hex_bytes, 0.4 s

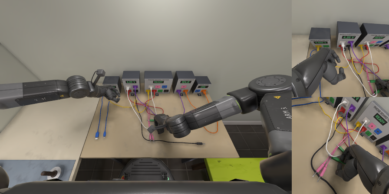R 65 584 226, -10 98 -15, -24 12 96, 5, tips 18 33 107, 18 62 108, 6 44 74, -10 41 66, -22 39 60. L -146 472 354, 65 74 -16, 16 -34 -93, 9, tips 18 -30 107, 18 -64 108, 7 -44 75, -10 -40 66, -21 -39 59. Base. Head 0 50. Camera 1383, 0 79 61, 100 0 0

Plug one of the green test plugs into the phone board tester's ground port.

800800800800800800FFF7FC83380680D7B3804800800800800800800800800800800800800800800800E7E800800800800800800800800800800800800800800800800800800800800
